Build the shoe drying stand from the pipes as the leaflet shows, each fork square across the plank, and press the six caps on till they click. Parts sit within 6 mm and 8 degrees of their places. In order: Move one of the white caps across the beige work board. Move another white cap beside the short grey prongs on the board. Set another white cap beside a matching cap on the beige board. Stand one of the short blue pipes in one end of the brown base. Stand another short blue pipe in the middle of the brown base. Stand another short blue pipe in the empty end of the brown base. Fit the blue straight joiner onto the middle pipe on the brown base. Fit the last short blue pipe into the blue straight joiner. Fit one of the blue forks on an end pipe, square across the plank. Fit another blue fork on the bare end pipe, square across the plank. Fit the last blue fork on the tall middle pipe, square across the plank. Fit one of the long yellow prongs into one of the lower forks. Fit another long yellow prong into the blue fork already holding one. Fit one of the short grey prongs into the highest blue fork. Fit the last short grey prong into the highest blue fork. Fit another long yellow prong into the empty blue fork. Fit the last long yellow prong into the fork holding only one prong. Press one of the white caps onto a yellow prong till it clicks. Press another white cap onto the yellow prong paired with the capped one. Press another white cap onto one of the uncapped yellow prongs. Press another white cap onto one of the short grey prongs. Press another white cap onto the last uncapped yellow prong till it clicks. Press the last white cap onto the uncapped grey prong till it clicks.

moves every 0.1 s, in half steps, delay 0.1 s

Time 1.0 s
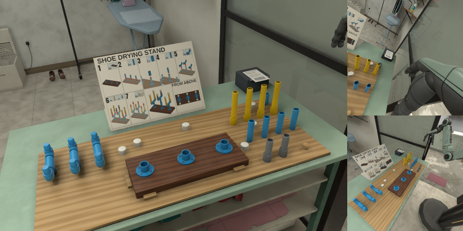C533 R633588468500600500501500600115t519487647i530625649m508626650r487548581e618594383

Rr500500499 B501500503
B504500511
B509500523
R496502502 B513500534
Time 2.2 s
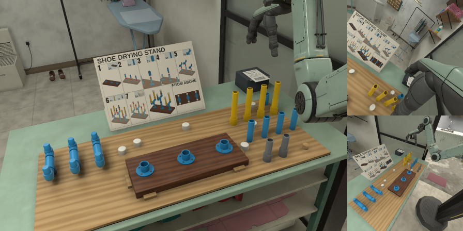C533 R563588491500600500465500594115t519487647i530625649m508626650r487548580e580594406

B517501546
B514501536
B511500526
R503498499 B506500515
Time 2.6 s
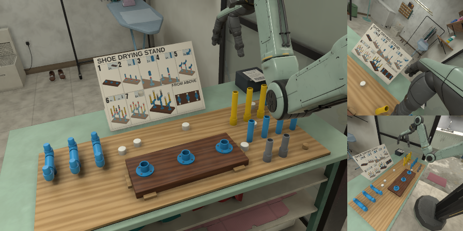C533 R540588493500600500455500589115t519487647i530625649m508626650r487548580e567594410

R506498502
R506498499
hold
hold
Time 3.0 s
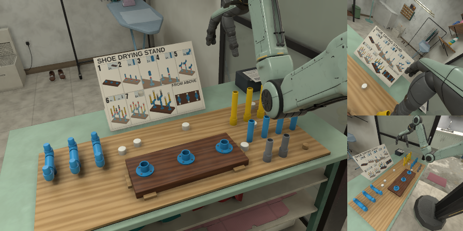C533 R539588493500600500454500589115t519487647i530625649m508626650r487548580e566594411

hold
R483506493500498500500t500501500i500497501m500499500
R464512483500496500500t500504501i500493501m500496500
R441526472500494500500t500507501i500490501m500492500
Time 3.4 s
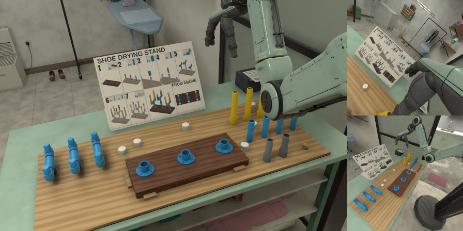C533 R535589491500600500452500588115t520489648i530621650m508624650r487548580e564595409

R424538466501494503500t500509501i500490500m500490500
R417546463501492503500t500511500i500490499m500489500
R417548463502492501500t500511500i500490500m500489500
R418550464501492503500t500511500i500490500m500489500
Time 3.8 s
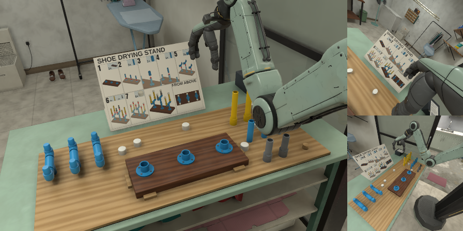C533 R518599483499600500448499585088t520502649i530607650m508611650r487548580e557601401

R418550464501492503500t500510500i500490500m500490500
R421552463501494503500t500511500i500489500m500490500
R421554463501494503500t500510500i500489500m500489500
R421554466503494502500t500510500i500490500m500489500
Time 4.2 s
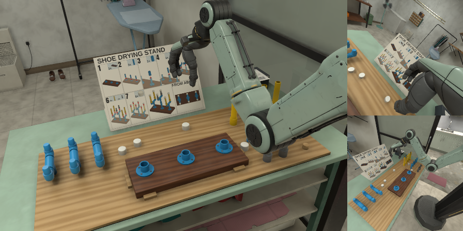C533 R500610475497600500443498582061t520515649i530594650m508597650r487548580e552606391

R424556466505496503500t500510500i500495500m500494500
R424560466505496503500t500502500i500497500m500495500
R426562467505496503500t500502500m500496500
R425562468505494503500i500498500m500499500
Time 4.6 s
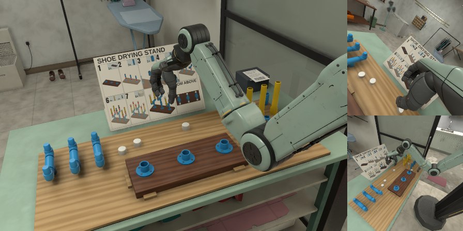C533 R483623468496600503441495580047t520521649i530588650m508589650r487548580e548610382

R424562470505494503500t500510499i500495499m500496499r500500498
R422560469503494502500t500502500i501500500m500499500r500500501
R422558469502492501500t500501500r500500501
R422558469502492501500i500503500r500500501
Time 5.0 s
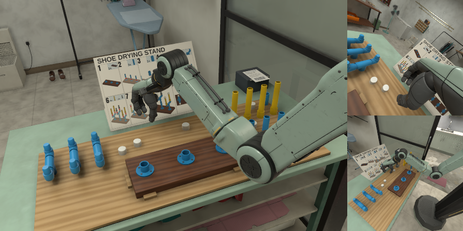C533 R466637461495600505437493577041t520526649i531586650m508587650r487548580e544611377

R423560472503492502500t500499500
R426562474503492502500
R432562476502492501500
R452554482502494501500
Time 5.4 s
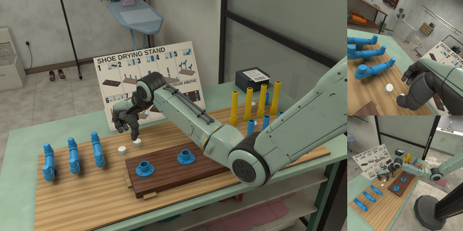C533 R450650455495600506432492573043t519525649i530587650m508587650r487548580e539610374

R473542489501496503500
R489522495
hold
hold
